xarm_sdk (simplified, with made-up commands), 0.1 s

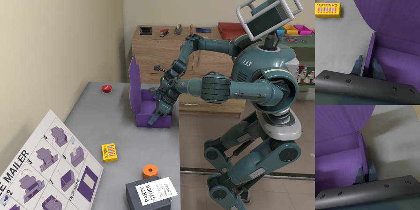R 521 -73 35, 55 2 -83, 3 -100 0, 9. L 523 157 44, 55 8 -83, 6 -100 -6, 27. Base. Camera 435 1119 739, 5 -84 -54, -100 -7 1
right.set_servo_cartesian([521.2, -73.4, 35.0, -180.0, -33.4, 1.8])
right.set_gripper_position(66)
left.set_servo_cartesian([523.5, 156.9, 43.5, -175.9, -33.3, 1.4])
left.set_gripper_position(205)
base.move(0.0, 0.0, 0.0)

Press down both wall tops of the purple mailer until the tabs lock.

right.set_servo_cartesian([520.8, -73.7, 33.4, -179.8, -33.7, 2.1])
right.set_gripper_position(0)
left.set_servo_cartesian([545.4, 158.7, 38.6, -172.1, -32.4, 1.3])
left.set_gripper_position(204)
base.move(0.0, 0.2, 0.0)
